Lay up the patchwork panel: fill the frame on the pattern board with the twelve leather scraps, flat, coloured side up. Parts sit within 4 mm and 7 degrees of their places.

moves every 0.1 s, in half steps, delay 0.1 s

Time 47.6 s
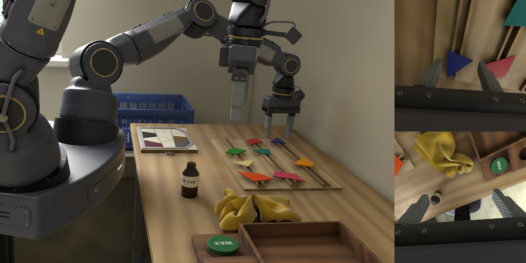C516 R528554467500600500483500401110e464472428 L575604604500600500405500470062e504515588

L498508499
L498518499
L498518499
L498510499
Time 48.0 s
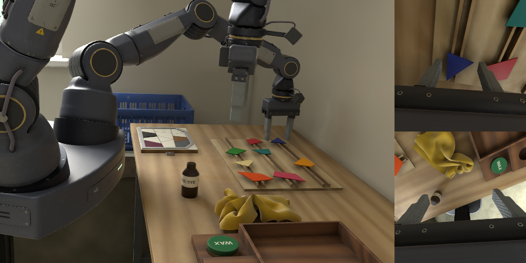C516 R528554467500600500483500401110e464472428 L575608604500600500405500470062e505517589

L497504498
hold
L498498499
hold
L498498499500502500484
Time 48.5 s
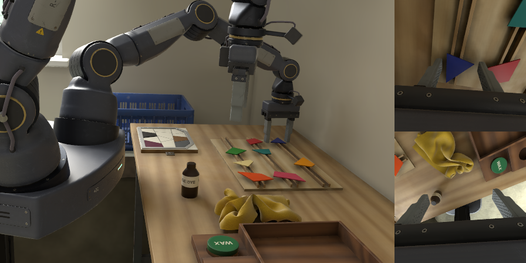C516 R528554467500600500483500401110e464472428 L575608604500600500405500470062e505517589

hold
hold
hold
hold
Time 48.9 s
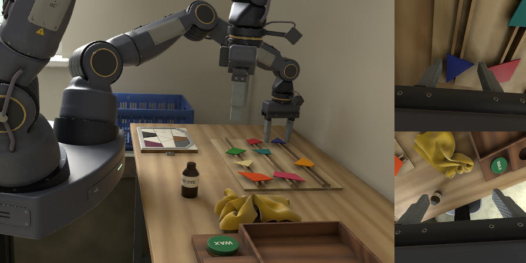C516 R528554467500600500483500401110e464472428 L575608604500600500404500471048e505517589

hold
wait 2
L497482498
L492468497501498498500
L471466493501492498500
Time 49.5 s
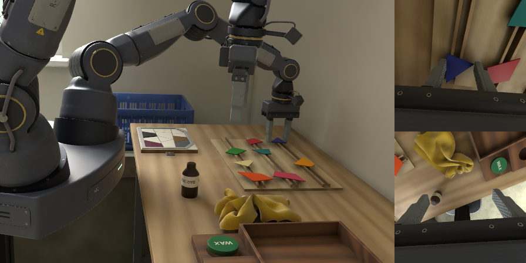C516 R528554467500600500483500401110e464472428 L575606604500600500404500470048e504515589

L442474491500486500500
L409482490500478500500
L386490485500472500500
L371496483500470500500
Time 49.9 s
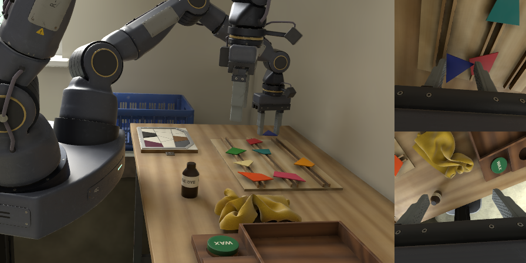C516 R528554467500600500483500401110e464472428 L561602602500600501409501459048e492500590

L370498481497470501500
L369498483497468501500
L367498482499466502500e428442490
L367498482499468502500
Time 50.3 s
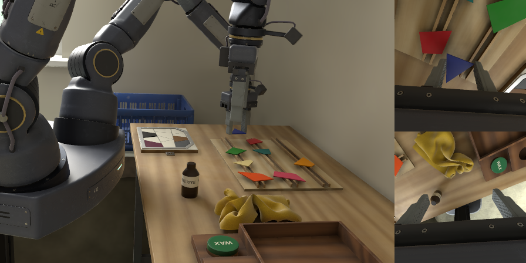C516 R528554467500600500483500401110e464472428 L531602598501600500422501437048e477487588

L367500482499468502500
L369500483500468500500
L371500483500470500500
L371506483499470502500
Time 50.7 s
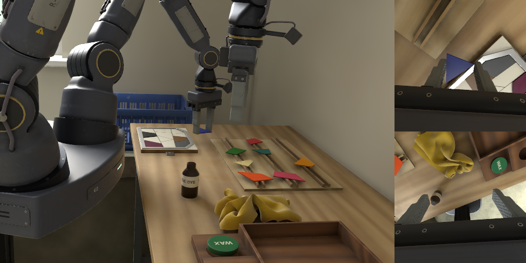C516 R528554467500600500483500401110e464472428 L504602595501600500438501421048e464477583

L382514485499472502500
L413524488499478502500
L444528491500486500500
L474522496
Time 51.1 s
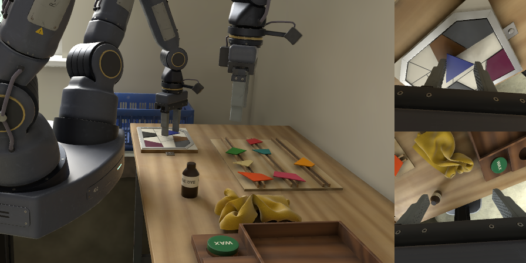C516 R528554467500600500483500401110e464472428 L487606592500600500451500413048e460475581

L489512498
hold
hold
hold
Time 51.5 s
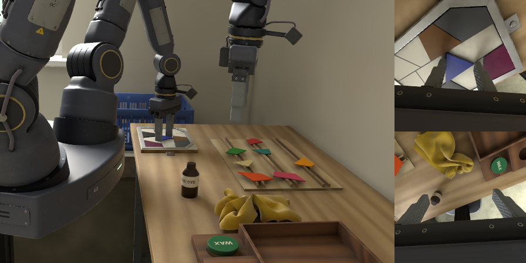C516 R528554467500600500483500401110e464472428 L485608592501600500452500412048e461476582

L498498499502500501505
hold
L498498499500500500500
hold
hold
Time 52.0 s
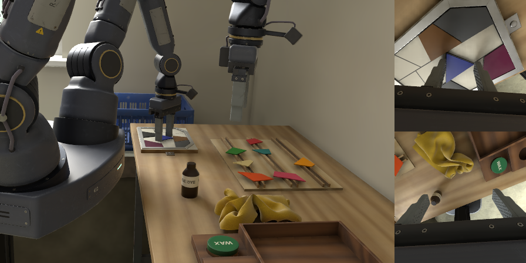C516 R528554467500600500483500401110e464472428 L485608592500600500452500412053e461476582

hold
hold
hold
L498484499500500500503
L504470498500498500500
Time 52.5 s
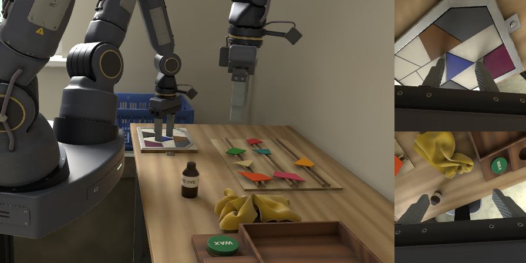C516 R528554467500600500483500401110e464472428 L485608592500600500452500412053e460475582

L526466493500492500500
L555472488500484500500
L588484480500472500500
L613494475500464500500
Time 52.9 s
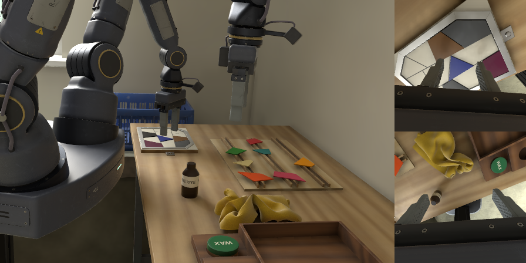C516 R528554467500600500483500401110e464472428 L493602591500600500460500409056e461474579

L627498471500462500500
L627498471500462500500
L627498471499460497500
L629498472499460497500e575538498
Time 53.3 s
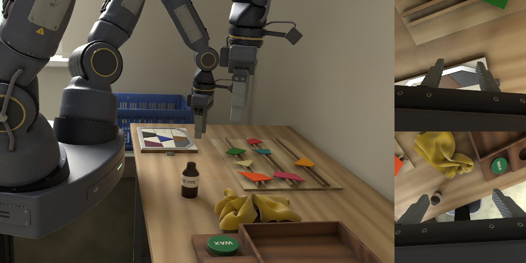C516 R528554467500600500483500401110e464472428 L519602585499600500486500401056e476480580

L631498472500458500500e578544493
L629498472500460500500
L627500471501462498500
L616504474501464498500
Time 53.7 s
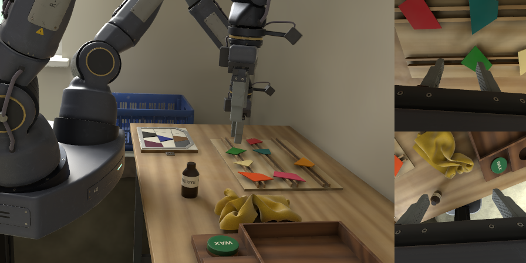C516 R528554467500600500483500401110e464472428 L547602580499600500515500401056e493490577

L584508480499474497500
L550510489499484497500
L522506495
L506502499
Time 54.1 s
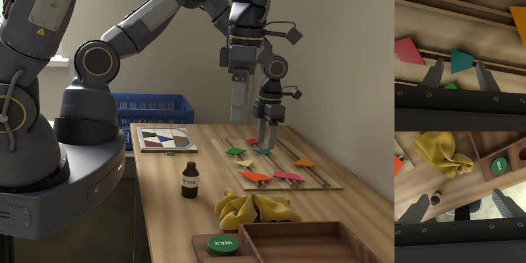C516 R528554467500600500483500401110e464472428 L563604576500600500532500405056e501496574

hold
L498498499500500500500
hold
hold
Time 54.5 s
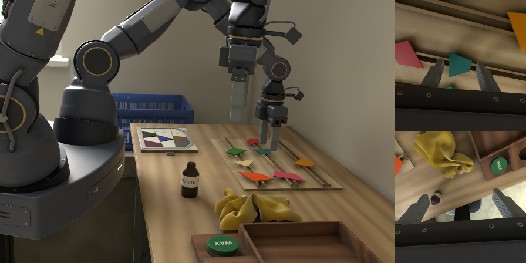C516 R528554467500600500483500401110e464472428 L563604576500600500532500405056e502497574

L497508498
L496518500
L497520501
L498512499
